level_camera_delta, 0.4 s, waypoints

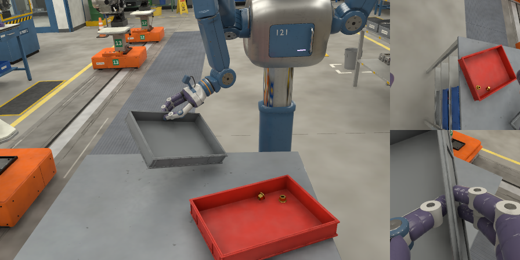R -121 449 1089, -84 42 -34, -44 -17 88, 0, tips 0 -11 146, 12 3 145, -12 9 147. L 537 198 824, -38 67 -64, -91 -39 13, 126, tips 0 75 145, 12 -74 147, -12 -74 147. Camera 621, -2 42 91, 100 6 0

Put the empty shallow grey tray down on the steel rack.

R502578548483527469500t500522488i500482489m500483492 L500500500500500500500
